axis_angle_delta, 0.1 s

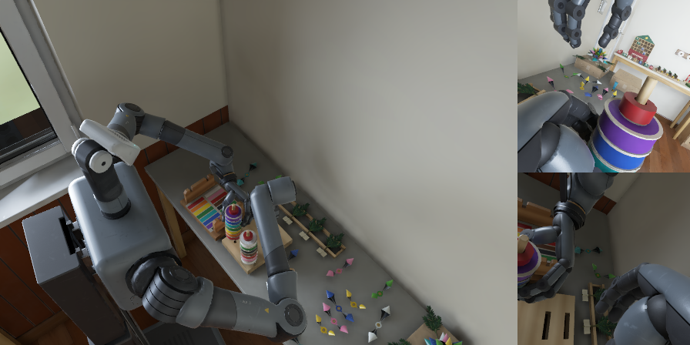R 499 33 266, 0 -13 -99, 38 92 -12, 43, tips 16 17 123, 26 76 125, 6 77 124, -15 77 121. L 387 111 168, -61 -61 -51, -71 70 0, 51, tips 18 -12 124, 26 -79 125, 6 -80 125, -15 -72 120. Camera 68 -662 1479, 29 55 -78, 88 -48 -1

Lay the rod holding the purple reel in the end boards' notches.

right position: 0.7 -0.4 0.2; rotation: -0.45 0.02 0.90 1.7; gripper: 4.3; thumb: -0.1 0.0 0.0; index: 0.0 0.0 0.0; middle: 0.0 0.0 0.0; ring: 0.0 -0.1 0.0
left position: 0.3 0.7 2.6; rotation: 0.98 0.11 0.14 3.5; gripper: 3.7; thumb: 0.4 -4.2 -1.3; index: -0.2 2.5 -0.6; middle: 0.0 1.5 -0.4; ring: 0.0 0.4 -0.1
